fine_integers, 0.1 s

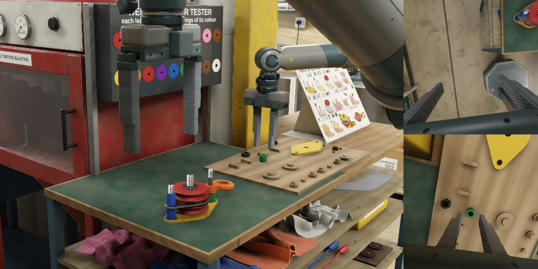R 636 -337 68, 1 0 -100, -100 -3 -1, 38. L 408 418 282, 0 0 -100, 0 -100 0, 128. Base. Camera -68 985 474, 56 -79 -25, -81 -58 2
63604,-33684,6774,-22472,21905,-84,3835,40845,41775,28248,31409,10,-20,12800,0,0,0

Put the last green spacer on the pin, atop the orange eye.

63637,-33723,6186,-22475,21903,-80,3835,40853,41779,28245,31412,11,-2,12800,2,-15,1
